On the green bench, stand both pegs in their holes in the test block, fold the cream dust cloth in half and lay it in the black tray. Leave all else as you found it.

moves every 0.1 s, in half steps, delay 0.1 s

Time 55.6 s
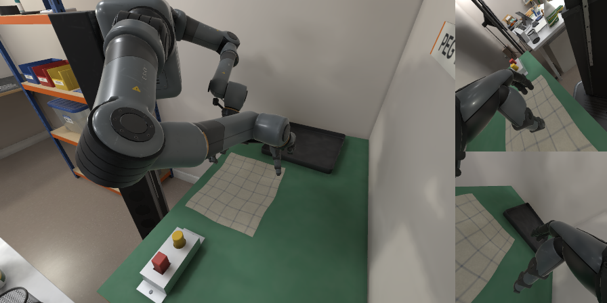C536 R539612394515599503543490590096t517487622i529606623m506607625r487540567e461537312 L489616416500600500549500587070t517496623i528410625m506410625r487460567e497540519

R472522489495516521500e484516504
R480514492497510514500e491510503
R490508495499506509500e496506501
hold
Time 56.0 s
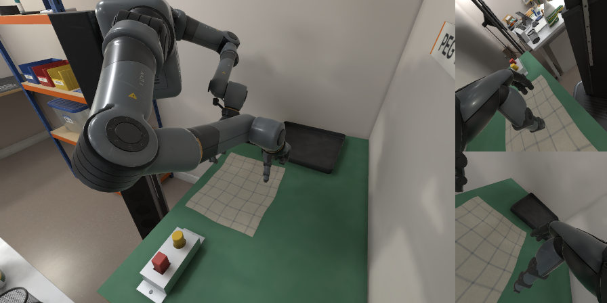C536 R533616392501600500553499585096t517487622i529606623m506607625r487540567e459540312 L489616416500600500549500587070t517496623i528410625m506410625r487460567e497540519

hold
hold
R498500501
R498502501t500502501i500498501m500498500 L500502500
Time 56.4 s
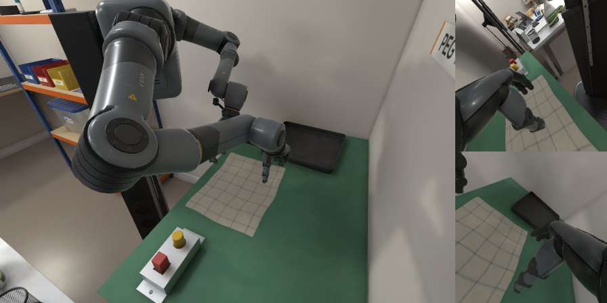C536 R533616392500600500553500585096t517487622i529606623m506607625r487540567e459540312 L489616416500600500549500587070t517496623i528410625m506410625r487460567e497540519

R500522500t500507502i499493501m500492500 L500522500
R500546500t500511501i499489501m500488500 L499546498498502501500
R500568500t500510501i499488500m500488500 L501566497
R500580500t500506501i500499500m500499500r500500499 L501580497
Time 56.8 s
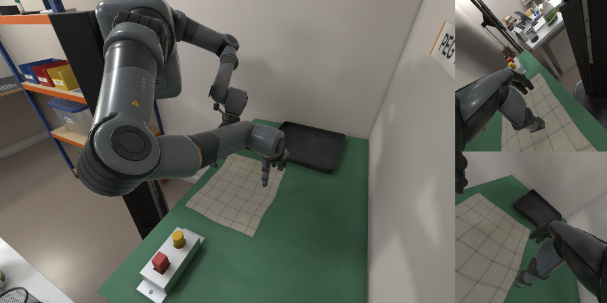C536 R532626392500600500553500585080t517498624i528594625m506595625r487540567e458546315 L489625416500600500550500587070t517496623i528410625m506410625r487460567e495545517

R498570501t500515501i500494501m500494500r500500498 L501570497
R498548501t500504500i500497500m500496500r500500499 L500550500
R498526501t500500499m500495500 L500526500
Rt500500499m500497500
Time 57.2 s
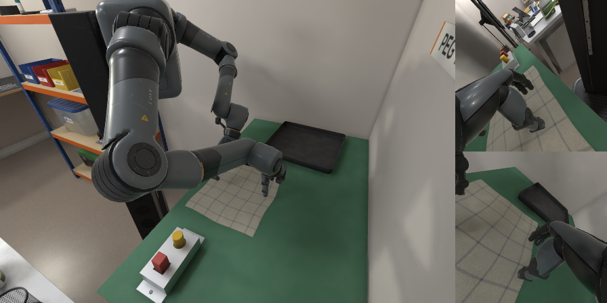C536 R532637392500600500553500585069t517505624i528590625m506591625r487540566e458552318 L490637416500600500550500587070t517496623i528410625m506410625r487460567e493550514

Rt501517499i500492500m500490499r500501498
Rt500499500i500499500m500501500r500500501
Ri500502500m500503500
R494498496 L492500496
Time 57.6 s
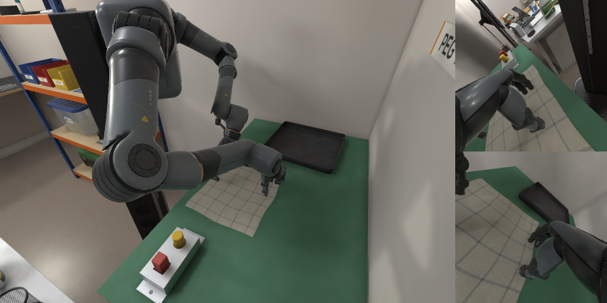C536 R532637392500600500553500585064t517507624i527588625m506589625r487540566e458552318 L490637416500600500550500587070t517496623i528410625m506410625r487460567e493550514

R486498492 L485498493501498502500
R484498491 L481498490
R486500492498498501500 L486498490
R492500495 L492500495
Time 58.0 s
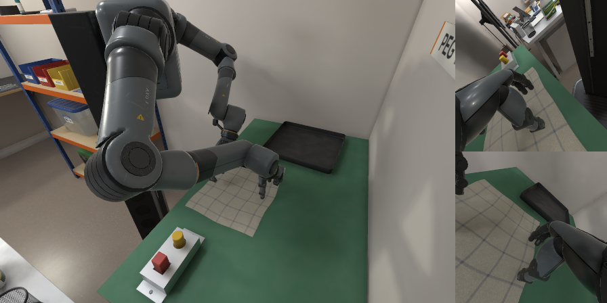C536 R529637390500600500553500585069t517504624i528590625m506590624r487540567e456550317 L486637414499600500549500587070t517496623i528410625m506410625r487460567e493552513

R497500499500500500500
R500500500
hold
R499502498 L501500502
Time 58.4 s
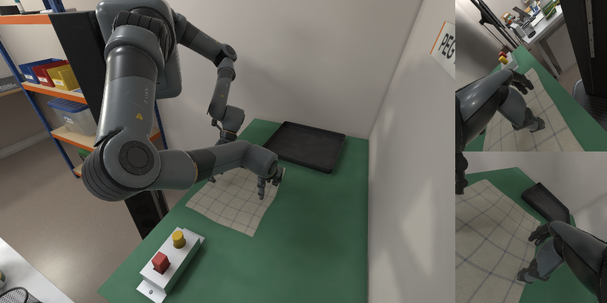C536 R529637390500600500553500585069t517504624i528590625m506590624r487540567e456550317 L486637414499600500549500587070t517496623i528410625m506410625r487460567e493552513

R500510496 L505512509
R502520493501502502500 L509528514499502498500
R502528495 L508536510
R502532499 L503536503
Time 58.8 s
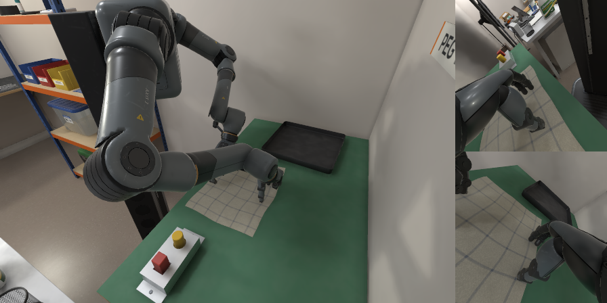C536 R529641389499600500553500585069t517504624i528590625m506590624r487540567e457551317 L487642416500600500550500587070t517496623i528410625m506410625r487460567e492553513

R500526500 L500526500
R497518499 L500516500
R497514497 L501512502
R497512497m500503502 L503510501
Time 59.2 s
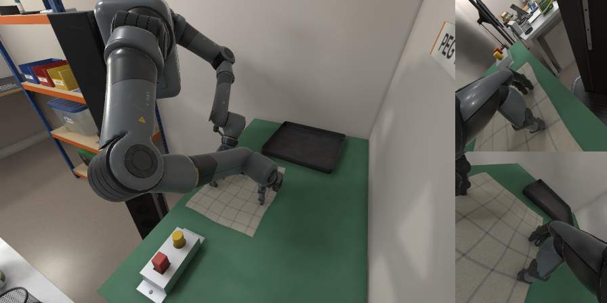C536 R530643389501600500553499585069t517503624i527590625m506588624r487540567e457553318 L487645416501600500550500587071t517498623i528410625m506411624r487460567e491555512

R497510497 L503508501
R497508497t500501500 L503506503
Rm500504502 Lt500498501
Rm500504501 Lt500498501m500499500
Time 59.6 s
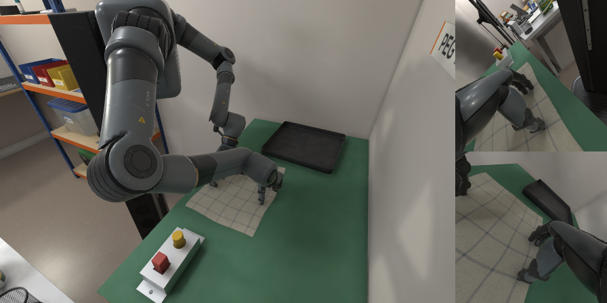C536 R530642389501600501553499585069t517504624i528590625m506589624r487540567e456553318 L487645416501600500550500587071t517498623i528410625m506410624r487460567e491555512

Lt500497501
Rm500504501
Rm500504501 Lt499498500
R499508498499500503500 L501506502t499498500
R499508498501500502500m500505501 L501506502500500500500t500498500i500503500m500502500
Rt500499500 Lt500493500i500505500m500504500r500500498
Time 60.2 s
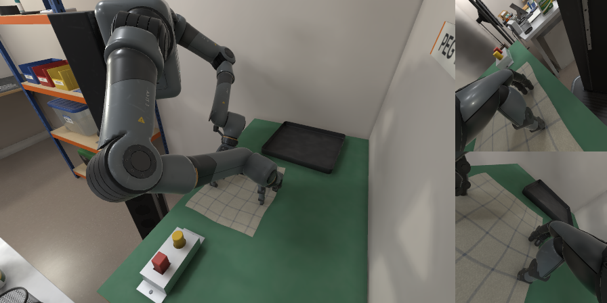C536 R529642389501600501554499584069t517504624i528590625m506589625r487540567e456552318 L487645416501600501550499587070t517497624i528410625m506410624r487460567e491555512

Lt500489500i499507500m500506500r500500497
L503506501501500502500t500491500r500500497
Lt500493500i500504500r500500497
Lr500500497
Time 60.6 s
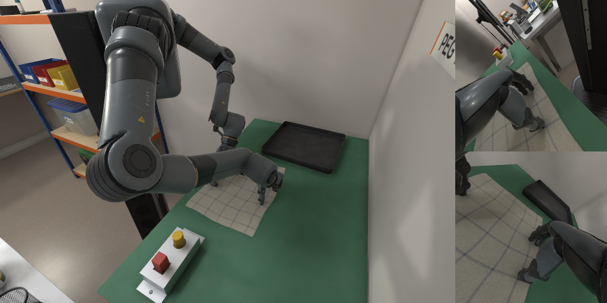C536 R529642389501600501554498584069t517504624i528590625m506589625r487540567e456552318 L487645416501600501550499587065t516495624i527414624m506414624r487460564e491555512

Rt500501500i500498500m500501501 Lm500503500r500500497
Rt500507500i499493500m500493500 Lt501489500i500505500m500505500r500499498
Rt500511500i499489500m500488500 Lt501482499i499509500m500508499r500499498
R497506499t500512500i499489500m500488500 Lt501481499i499509500m500509499r500499498
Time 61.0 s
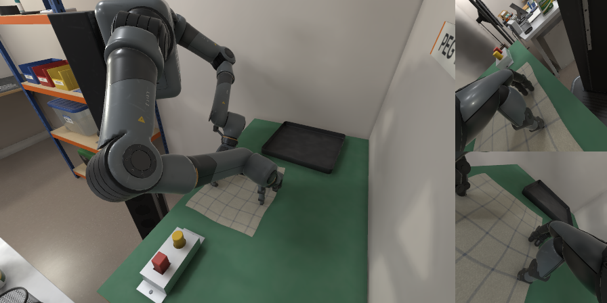C536 R530642389501600501554498584067t517504624i527587625m506588625r487540567e456552318 L487645416501600501550499587063t516495624i527415624m506415624r487459560e491555512

R497508497t500512500i499489500m500501500 Lt501481499i499509500m500508499r500499498
Rt501496500i499488500 L500506500t501483498i499511499m500507499r500499498
Rt501499500i499494500m500499500 L500504500t501484498i499511499m500507499r500499498
R499508498500500500500t501506499i500499499m500493499r500500499 Lt501487498i499512499m500507500
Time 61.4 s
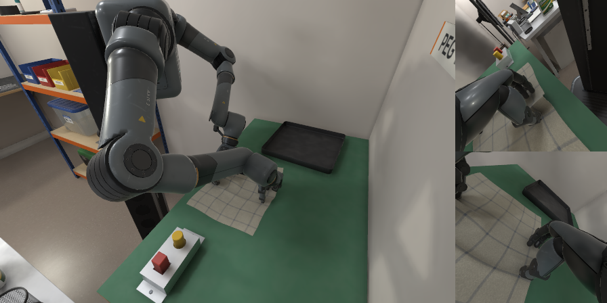C536 R529642389501600501553499585050t516512624i526571625m506585625r487540567e457552318 L487645416501600501550499587034t517476623i526423624m506426623r487458558e491555512

Rt501513499i500497499m500489499r500500497 L503506503t501491498i499511498m500507499
Rt501519498i500494498m500488498 Lt501493498i499510498m500507499
R500506500t501519498i499493499m500490499r500500497 L504506505t500494499i499510499m500506500
Rt502518497i500494499m500493499r500500497 L504506505i499508499m500505500
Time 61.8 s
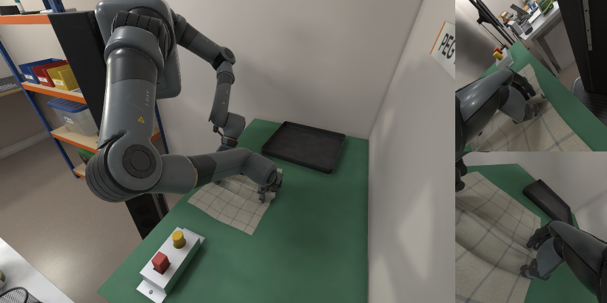C536 R529643388500600500554500584037t516517623i525567623m506574623r487540564e456552318 L487645416500600500550500587013t518464620i525433623m506435622r486457557e491555511

Rt502516497i500494499m500494499r500500497 Lt500496499i499508499
R503504503t501513497i500494499m500494499r500500497 L507508506t500496499i499508498m500504499
Ri500495499m500495499r500500497 Lt500496499i499508498m500504499
R501504502t500507499i500496500m500495500 Li499508499m500503500
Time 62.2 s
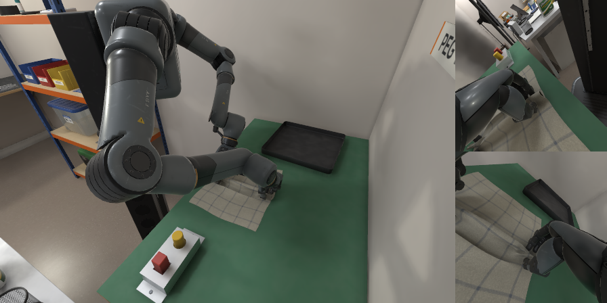C536 R529643388500600501554499584012t518534620i525559622m506566622r487540560e456552318 L487645416500600500550500587005t518460619i525436623m506440622r486457557e491555511

R500504500i500496500m500496500r500501498 Lt500500501
R500506500t500505500i500496500m500496500 Lt500503502i500505500m500500501
Ri500495499m500496499r500501499 Lt500504502m500499501
Rt500502500i500496500m500498500r500501499 Lt500505502
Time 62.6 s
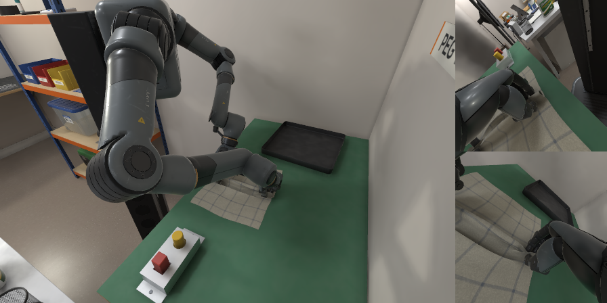C536 R529643389501600502553498585004t517538621i524557623m506561622r487541558e456553318 L487645416500600500550500587004t518461621i525437624m506442622r486457557e491555511

Rt500499500i500497500m500500501r500501499 Lt500504501m500499501r500501501
Rt500497501i500498500m500501502r500501499 Lt499504501i500504500r500501503
Rt500497501i500499500r500501500 Lt499503501i500503500m500499501r500501504
Rt500496502i500500501m500501501r500500502 Lt500503501r500501504
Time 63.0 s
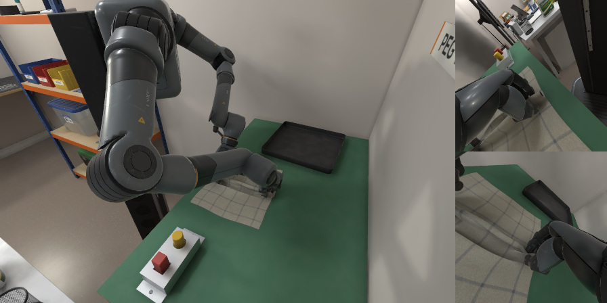C536 R529643389501600502553498585005t517536621i524555623m506560623r487542557e456553318 L487645416500600500550500587010t517465622i525437625m506441624r487458559e491555512

R499508496m500502501r500499503 Lr500501503
Rt500500501i500499500m500500501r500499504 Lt500498500i500505499m500501500r500501503
Rt501506499i500496499m500497499r500499502 Lt501493498i499507498m500504499r500500501
Rt501512496i499492497m500493497r500500499 L505508507t501487496i499510497m500507497r500499498
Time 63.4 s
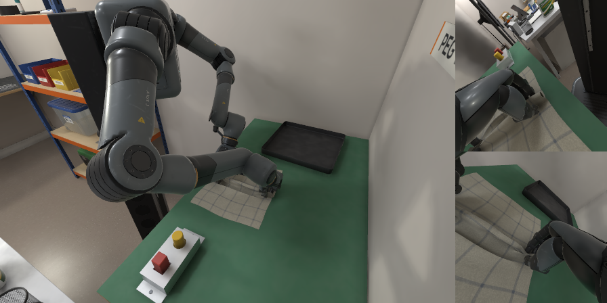C536 R529643389501600502553498585005t517536622i524555624m506560624r487541560e456553318 L487645416500600500550500587011t517467623i525437625m506440624r487459562e491555512

Lt501487496i499511497r500500497
R499508496t501511496i499491497r500501497 Lm500504498r500500497
Li499509498r500499497
Rm500497500r500501498 Li499510497m500504499r500499497
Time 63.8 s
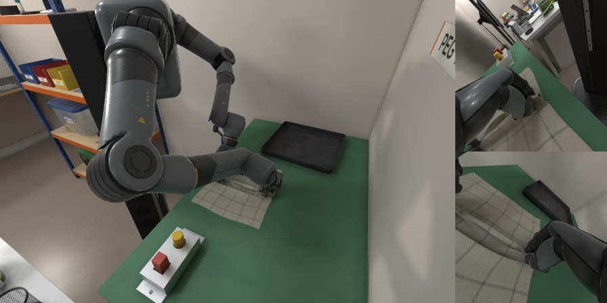C536 R529643389501600502553498584000t517539622i524555624m506555622r487542558e456552318 L487645416500600500550500587000t517457621i525440624m506445622r487459560e491555512

Lt501493498m500505499
Ri499491497 Lt501492497r500499498
Rt502511496i499490497m500497499 Li499510497m500505498
hold
Rt502512496m500496499 L507508506
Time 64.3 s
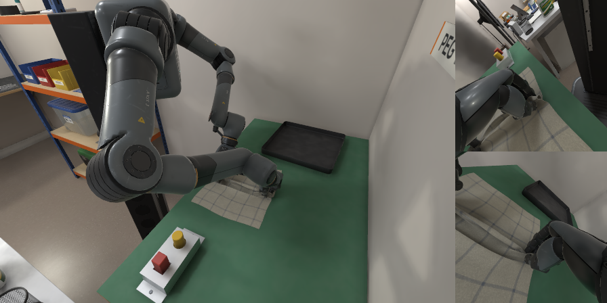C536 R529642389501600502553498584000t517538622i524554625m506554623r486543557e456552318 L487645416500600500550500587000t517458621i525441625m506445623r486457556e491555512

Li499511497m500505498
R500494494t502513496i499490497 L505494509t501491497
R502474493497500503500m500496498 L505474513m500506498
R505460496497500503500t502514495i499489496 L503460509i499510496
R505458496496500501500 L498458507t502489496m500506497
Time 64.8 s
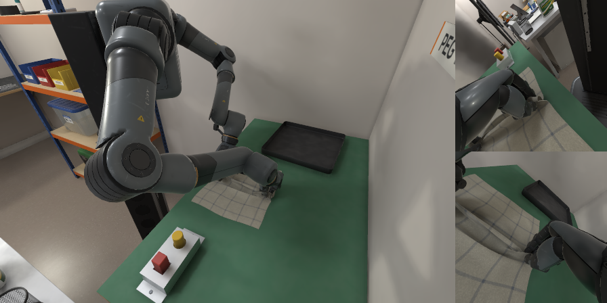C536 R530639388500600501554499584000t517538622i524553625m506554623r486543557e457549316 L487641417500600501550499587000t517459622i524443625m506446624r486457556e492552514

R503472497 L496472506
R501488497
L498500501
hold
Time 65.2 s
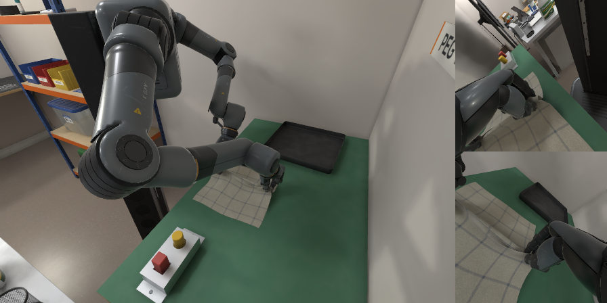C536 R530634388499600500554501584000t517538622i524553625m506554623r486543557e457547315 L487636418501600501550499587000t517459622i524443625m506446624r486457556e493550516

hold
hold
hold
hold
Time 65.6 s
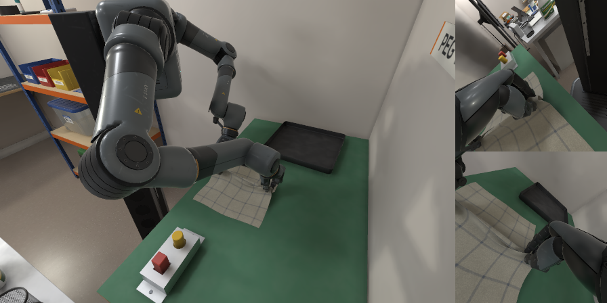C536 R530634388499600500554501584000t517538622i524553625m506554623r486543557e457547315 L487636418501600501550499587000t517459622i524443625m506446624r486457556e493550516

hold
hold
R514484503 L508486504
R524466508 L522468509
R537450514 L535452515500502500500
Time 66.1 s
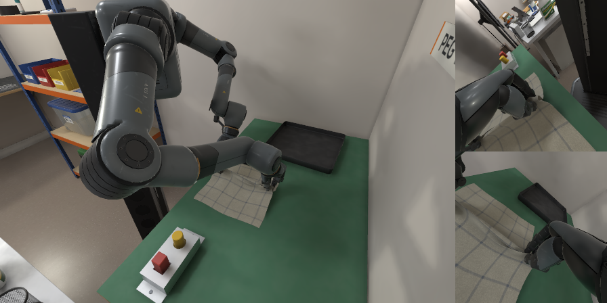C536 R532630389499600500554501584000t517538622i524553625m506554623r486543557e459546315 L490633418501600501550499587000t517459622i524443625m506446624r486457556e494548517

R545440518 L545442518
R547434519 L549436516
R550428520 L551432517m500506497
R548428521 L551432517501500502500
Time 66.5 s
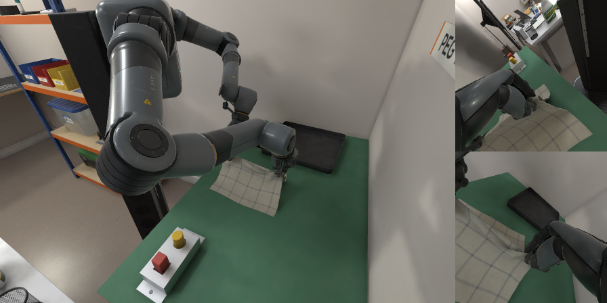C536 R542616393499600500554501584000t517538622i524553625m506554623r486543557e467543315 L500618422501600500550500587000t517459622i524443625m506446624r486457556e496539521

R548428521 L553432517
R549430522 L554432518
R551430524 L554432520e508458510
R552440532501500497500 L560442529504500499500
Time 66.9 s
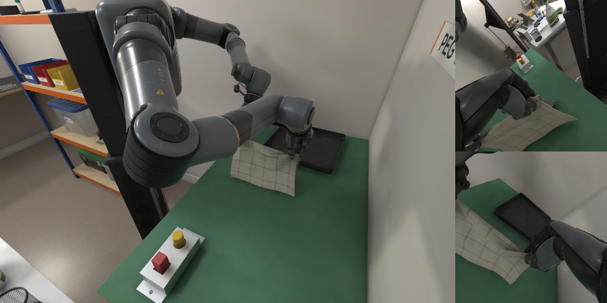C536 R553601398499600500554501584000t517538622i524553625m506554623r486543557e476541316 L512603426500600500550500587000t517459622i524443625m506446624r486457556e498530524

R556452543503500497500 L561454539506502498500
R558470553505502496500 L560472548506502498500
R559484561507502495500 L561486556508500497500
R558496566509502495500 L562498563509500497500
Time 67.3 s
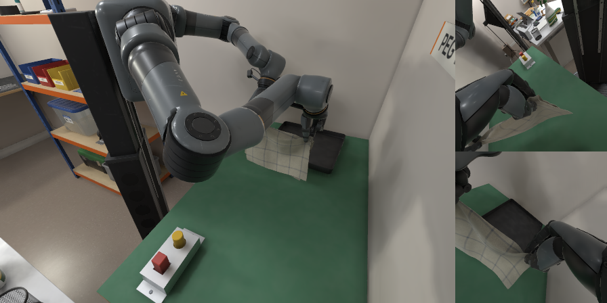C536 R565593409502600503554496584000t517538622i524553625m506554623r486543557e488546324 L525595436502600504550496586000t517459622i524443625m506446624r486457556e497525527

R558500566508502493500 L560502563509502495500
R557504566508502493500 L558504564509502495500e497484510
R557504568508502493500 L558504564511502494500
R557506566508502493500 L558506564511500494500
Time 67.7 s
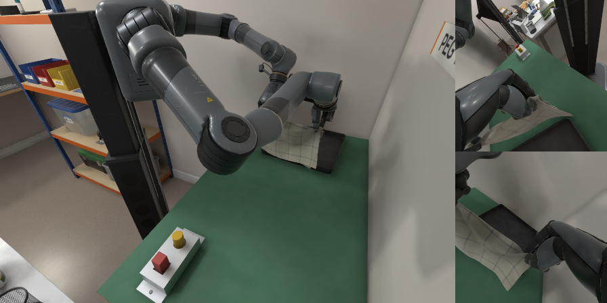C536 R578594424506599509555489583000t517538622i524553625m506554623r486543557e499553337 L538596451506599510551488585000t517459622i524443625m506446624r486457556e497523529

R557506568510502492500 L558506564509500495500
R557508566510502492500 L557508562509502495500
R557508566508502493500 L557508562509502495500
R558510566508504493500 L557510562509502495500e507492491
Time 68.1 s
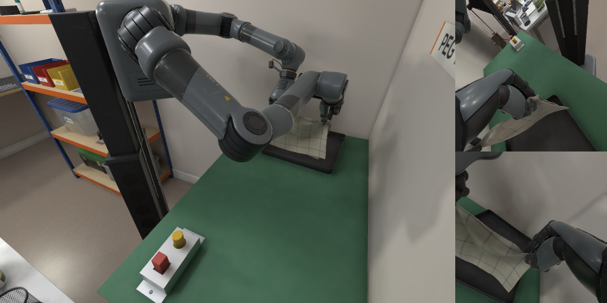C536 R591595439510598515555482582000t517538622i524553625m506554623r486543557e507556351 L551597466510598516551481584000t517459622i524444625m506446624r486457556e497522529

R556512565510504492500 L557512562509500495500
R557514566510502492500 L558514564509500495500
R558518566508502493500 L558516564509502495500
R558520566508504493500 L557518562509502495500
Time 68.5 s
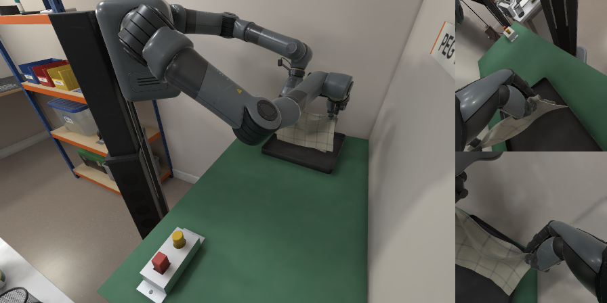C536 R603598454514597521555475579000t517538622i524553625m506554623r486543557e515556368 L563600480513597522551474582000t517459622i524444625m506446623r486457556e499523526

R555520563508504493500 L556520560508500493500
R551518558508502493500 L551520556508500493500
R547516551508502493500 L544516550509502495500
R535512538 L533510537
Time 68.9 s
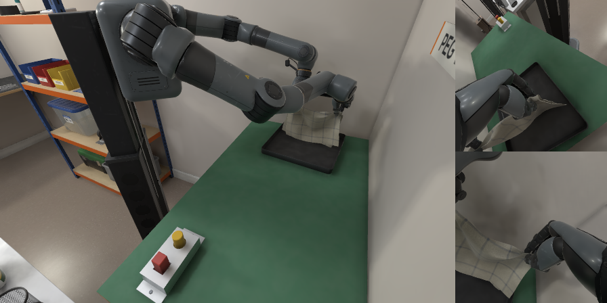C536 R614602468518595526555468577000t517538622i524553625m506554623r486543557e520550387 L574604493517595528551467580000t517459622i524444625m506446623r486457556e501525520

R524508525503502497500 L524506523503500497500
R512506510 L512504510503500497500
hold
R501500497 L500498500
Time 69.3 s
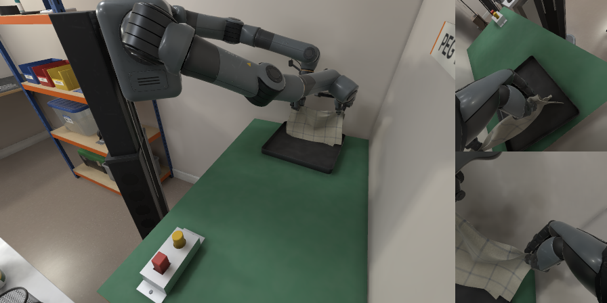C536 R618603471520594527555466576000t517538622i524553625m506554623r486543557e521546396 L577605496519594529551465579000t517459622i524444625m506446623r486457556e502526517

hold
hold
hold
hold
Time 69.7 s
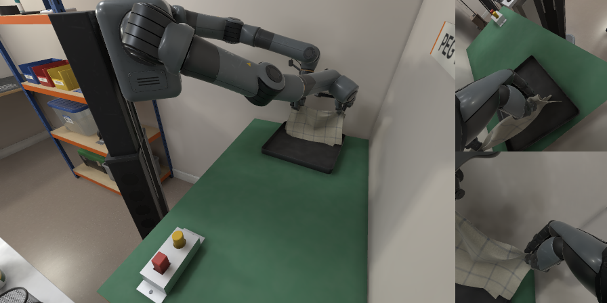C536 R618603471520594527555466576000t517538622i524553625m506554623r486543557e521546396 L577605497519594529551465579000t517459622i524444625m506446623r486457556e503526517

hold
hold
hold
hold
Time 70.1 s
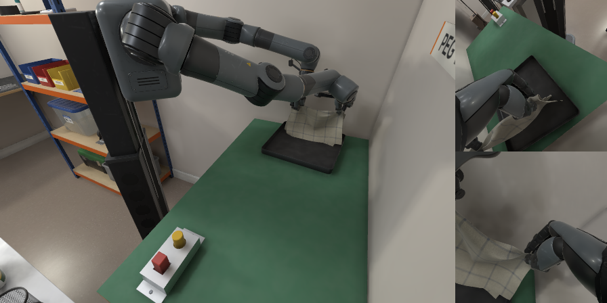C536 R618603471520594527555466576000t517538622i524553625m506554623r486543557e521546396 L577605496519594529551465579000t517459622i524444625m506446623r486457556e503526517

hold
hold
hold
hold
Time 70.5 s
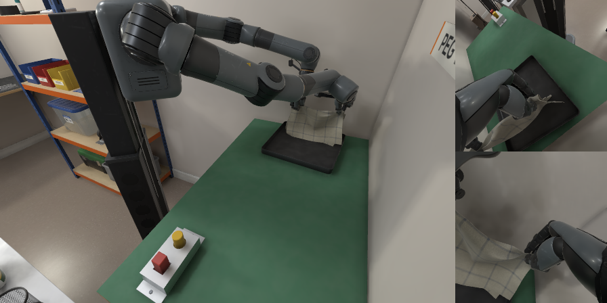C536 R618603471520594527555466576000t517538622i524553625m506554623r486543557e521546396 L577605497519594529551465579000t517459622i524444625m506446623r486457556e502526517

hold
hold
hold
hold
hold
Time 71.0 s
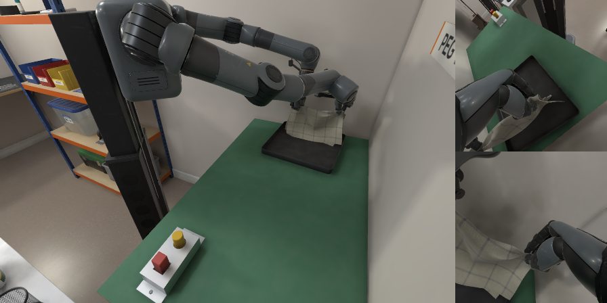C536 R618603471520594527555466576000t517538622i524553625m506554623r486543557e521546396 L577605497519594529551465579000t517459622i524444625m506446623r486457556e502526517

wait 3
R483502495 L483502495
R468508488498500501500 L469508490498500501500e488494532
R466522476494500502500 L466520478495500504500
R471532468491500505500 L471532468491500505500
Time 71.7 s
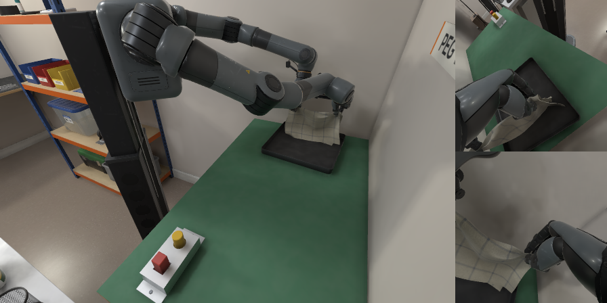C536 R613605469519595525556468577000t517538622i524553625m506554623r486543557e519552388 L573607494518594528551467579000t517459622i524444625m506446623r486457556e501526521

R475542462490500508500 L473540463489500506500
R479544461490500508500 L477542462489500506500
R478542463492500507500 L477542462490500508500
R477540462492500507500 L476540464490498508500
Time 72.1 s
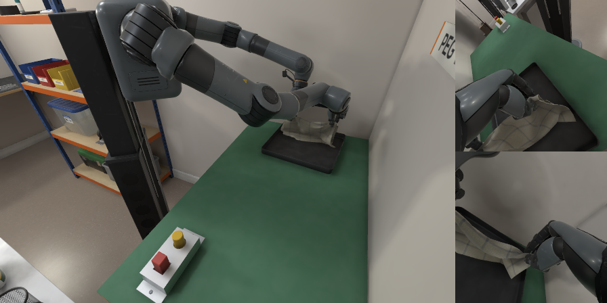C536 R608615460514597519557477578000t517538622i524553625m506554623r486543557e516556382 L567617486513597521552476582000t517459622i524444625m506446623r486457556e500532519

R477542460490500508500 L475540462491500505500
R477540462490500508500 L475540462491500505500
R476542464490500508500 L477540462489500506500
R478542463490500508500 L478542463489500506500e500522477
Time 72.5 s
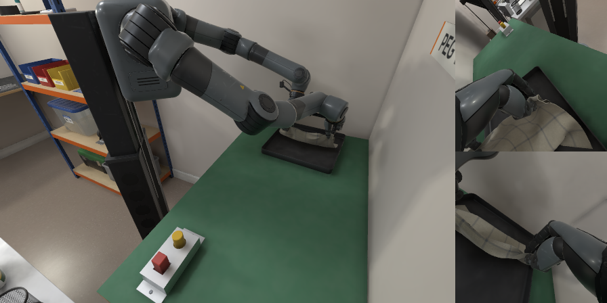C536 R603624451508599512559486580000t517538622i524553625m506554623r486543557e514559377 L562626477508599514553484583000t517459622i524444625m506446623r486457556e499538515

R477542462490500508500 L478542463489500506500
R477540462489500506500 L477540462491500505500
R478540463489500506500 L478538463491498505500
R482536468489502506500 L479534467491498503500
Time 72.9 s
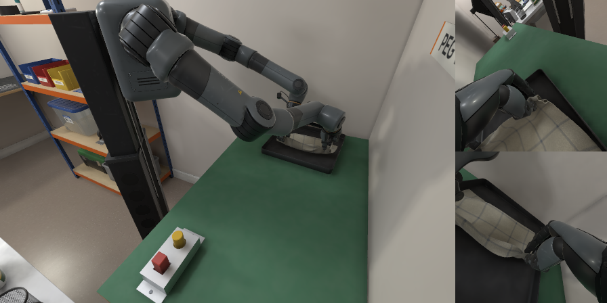C536 R598633443503600504559495580000t517538622i524553625m506554623r486543557e511561374 L557635469504600507553492584000t517459622i524444625m506447623r486457556e499544509

R486528473493502505500 L485528476492500503500
R489520483495500504500 L489520483
R495510491 L495510491499500503500
hold
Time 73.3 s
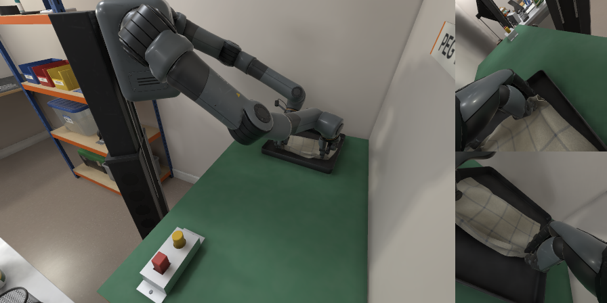C536 R595638439501600500560500580000t517538622i524553625m506554623r486543557e510562372 L555640465502600504553496585000t517459622i524444625m506447623r486457556e498547505

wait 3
R500498500 Lt502489496i499509497
Rt501504498i500500499m500504500r500499502 L500498500t501499499i500500499m500497500r500501502
R500498500t500485501i502518501m500520502r500498506 Lt500518502i502484501m500481502r500503506
R500496500t500472501i503529500m500525502r500499507 L500498500t500531502i503473500m500474501r500501507
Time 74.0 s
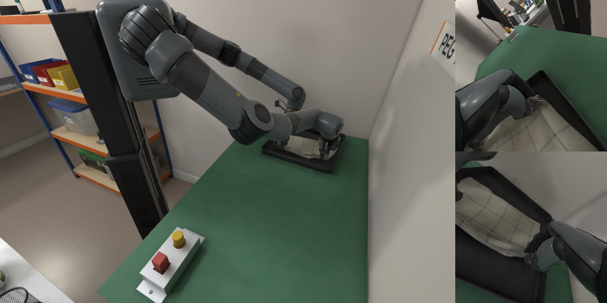C536 R595637439501600500560500580000t517538622i524554625m506556623r487542558e510562372 L555639465502600504553496585000t517459621i524443624m506444624r487458557e498547505

Rt500472502i502523500m500522501r500499506 L500496500t500529502r500500507
Ri502516499m500514500r500499505 Li501486499m500485499r500500505
R498498501 L498498501m500492500
R498492501 L498494501
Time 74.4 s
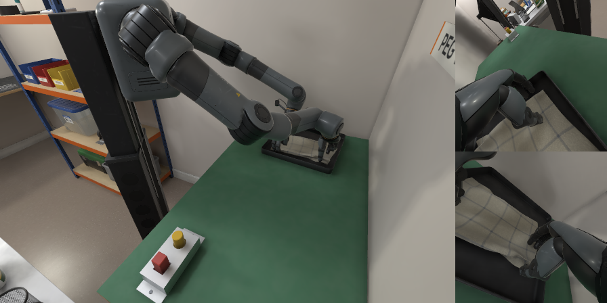C536 R595637439501600500560500580056t517510624i527582625m506583625r487540566e510562372 L555639465502600504553496585056t517490624i527416625m506418624r487459566e498547506

R500476500 L500478500
R500458500m500501500e505488475 L500456500
R499434498 L499434503e502466546
R498416501 L499418503e505454547
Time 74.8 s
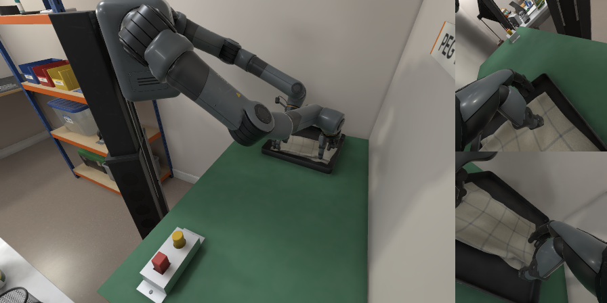C536 R595632439501600500560500580059t517509624i527584625m506585625r487540567e511561369 L555634465502600504553496585059t517491624i527415624m506415625r487459566e498545510

R500410500 L499410503
R500414500 L497414503500500500500
R500430500 L499430503
R500452500 L501452502
